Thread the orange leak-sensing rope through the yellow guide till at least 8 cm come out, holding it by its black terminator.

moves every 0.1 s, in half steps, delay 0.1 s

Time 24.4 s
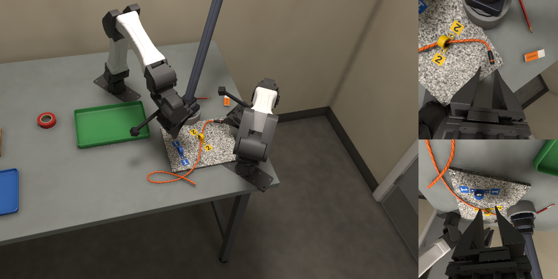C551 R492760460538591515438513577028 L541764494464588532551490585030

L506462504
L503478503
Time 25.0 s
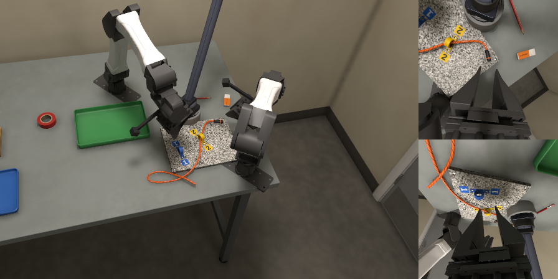C551 R492760460538591515438513577028 L542757494464588531551491585030

hold
hold
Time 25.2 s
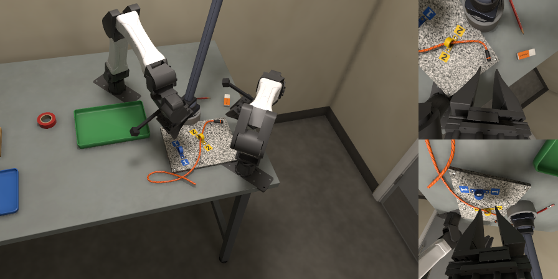C551 R492760460538591515438513577028 L542757494464588531551491585030

hold
hold
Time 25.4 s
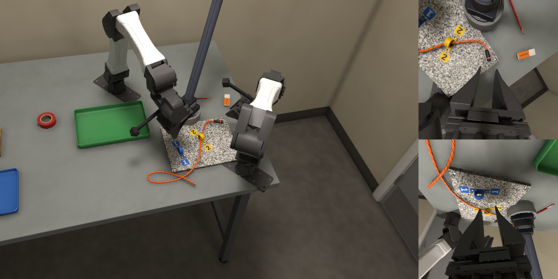C551 R492760460538591515438513577028 L542757494464588531551491585030

hold
hold
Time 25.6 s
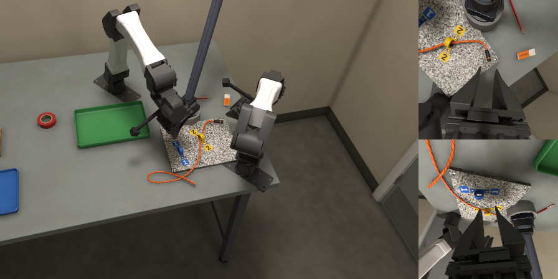C551 R492760460538591515438513577028 L542757494464588531551491585030

done
